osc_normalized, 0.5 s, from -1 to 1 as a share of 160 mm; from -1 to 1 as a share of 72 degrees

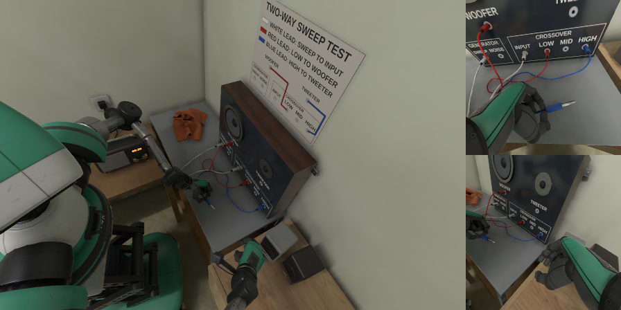R 503 -108 160, -13 36 -92, 82 57 11, 19, tips 15 30 124, 21 64 125, 4 64 125, -12 65 122, -28 67 109. L 416 152 48, 13 -42 -90, -80 -57 16, 0, tips 17 -36 106, 19 -53 108, 7 -43 66, -9 -40 59, -21 -40 53. Base. Camera 368 -275 948, 20 58 -79, 97 -23 8

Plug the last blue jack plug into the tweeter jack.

[0.000, 0.000, 0.000, 0.000, 0.000, 0.000, 0.60, 0.000, 0.000, 0.000, 0.000, 0.000, 0.000, 0.000, 0.000, 0.000, 0.000, 0.000, 0.000, 0.000, 0.000, 0.000, 0.434, -0.220, 0.386, -0.229, 0.140, 0.482, 0.99, 0.001, -0.026, -0.016, 0.001, 0.022, -0.014, 0.000, -0.007, -0.014, -0.005, -0.015, -0.016, -0.002, -0.004, -0.006, 0.000, 0.000, 0.000]
